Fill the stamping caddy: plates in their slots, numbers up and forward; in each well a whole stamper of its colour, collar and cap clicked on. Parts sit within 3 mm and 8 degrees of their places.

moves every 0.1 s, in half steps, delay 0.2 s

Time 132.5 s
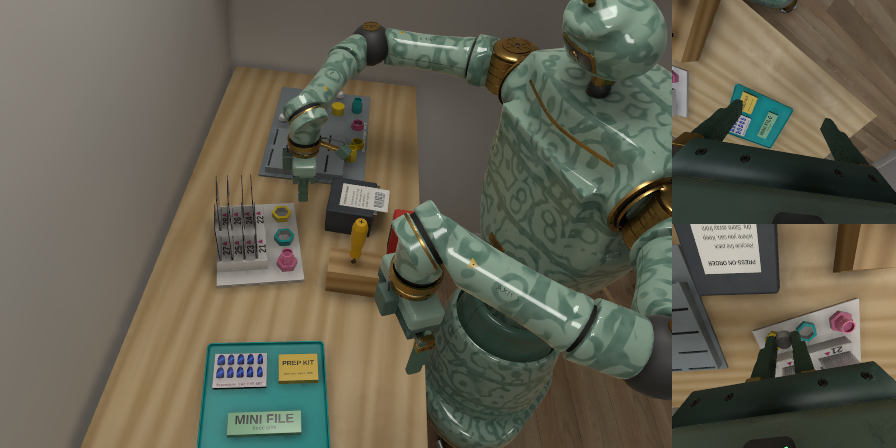C547 R495710462502600498507498400021e528651524 L536673357499600500530500405110e600628326

R482520418498494501500
R485526436498496501500
R490530461
R494530481500498503500
R498524494
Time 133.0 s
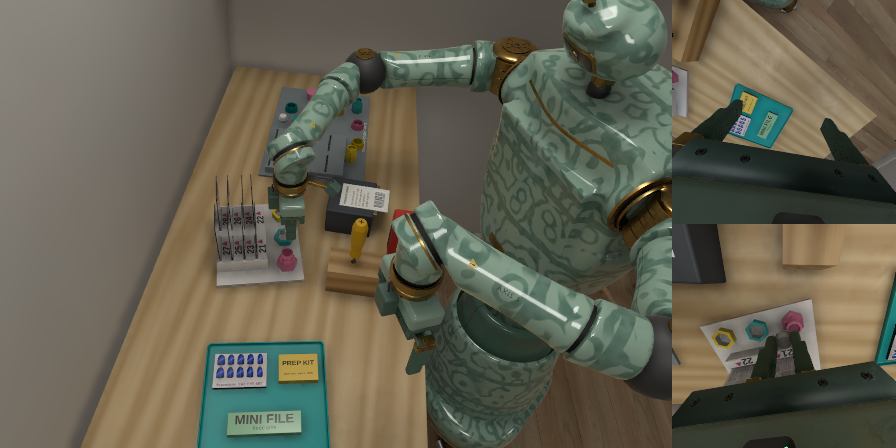C547 R491717438502600498513498401021e527654502 L536673357499600500530500405110e600628326

R500518500498500501500
hold
R501502502
hold
hold
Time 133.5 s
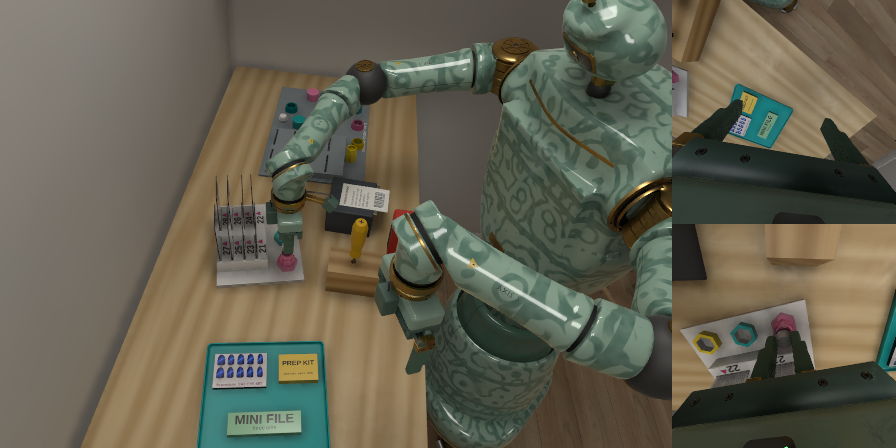C547 R490721437501600498513498401021e527656501 L536673357499600500530500405110e600628326

R500498500
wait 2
R500502500
R500506500501498502500
R502508499
R502510499500500500500
R503512500
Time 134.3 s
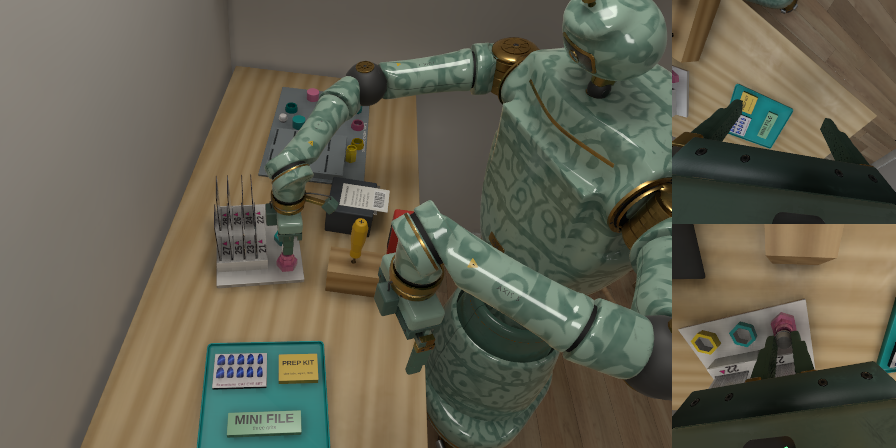C547 R490722437501600498514498401021e527657500 L536673357500600500530500405110e600628326

R501512502
hold
hold
R500500500
hold
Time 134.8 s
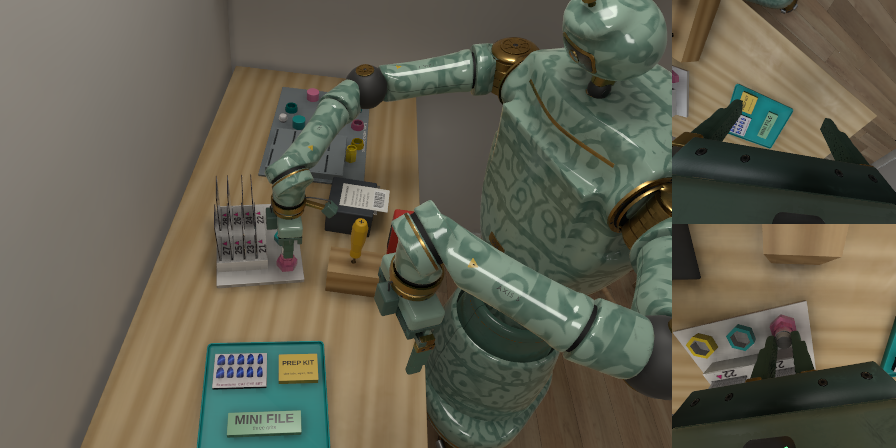C547 R490724437501600498514498401021e527658500 L536673357499600500530500405110e600628326

hold
hold
R501500502500500500512
hold
R502498499
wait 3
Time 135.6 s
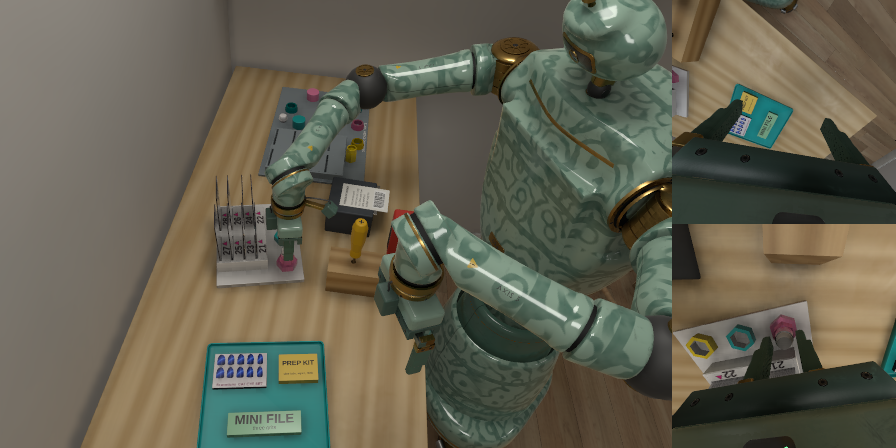C547 R490724437501600498514498401033e527658499 L536673357500600500530500405110e600628326

R500480503
R502460506
R507454518
R512458535500502500500
R519468562500506500500e499490572
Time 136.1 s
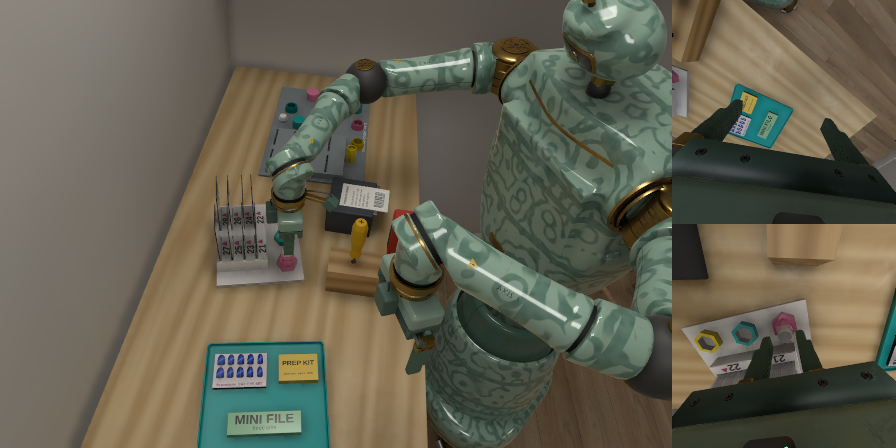C547 R491716440501600498514498401033e527654503 L536673357499600500530500405110e600628326

R528476584499508498500
R534486598500510497500
R535492602502512499500
R536500606502514499500
R536502606500516497500
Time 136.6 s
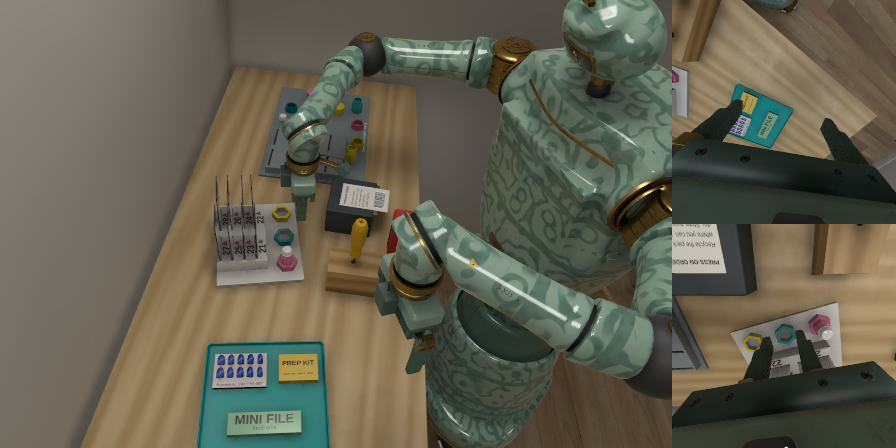C547 R499712464500600498505498400033e529651528 L536673357500600500530500405110e600628326

R536504606500516497500
R536504606500516497504
R536506606500516497500
R534506608500518497503
R534508608502518499500
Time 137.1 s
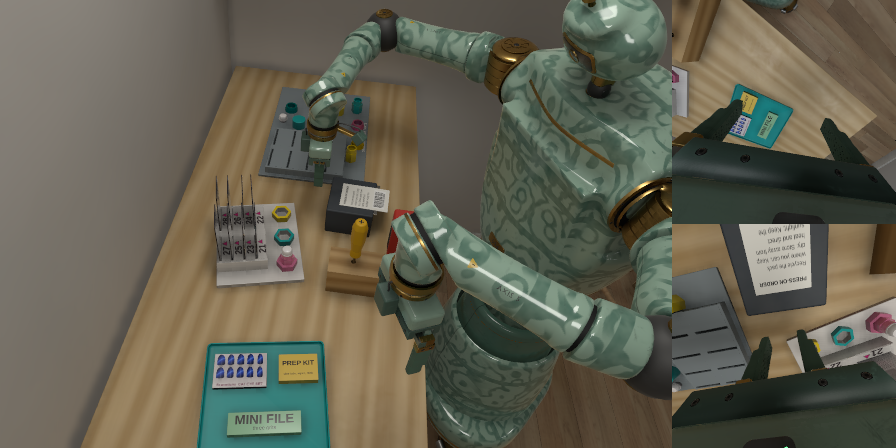C547 R507713491500600498491498400037e543651555 L536673357500600500530500405110e600628326

R535508605502518499503
R535512605502518499500
R535514605500518497500
R536516603500516497500
R535518602502516499500
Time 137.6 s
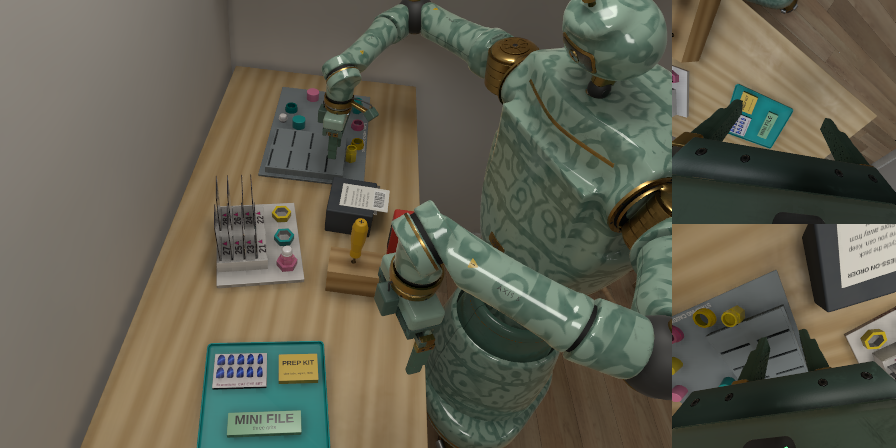C547 R517716523501600498472498404042e564648574 L536673357500600500530500405110e600628326

R535520602502516499500
R533518603502514499503
R535520602502514499500
R534520600500512500500
R531518592500510500500
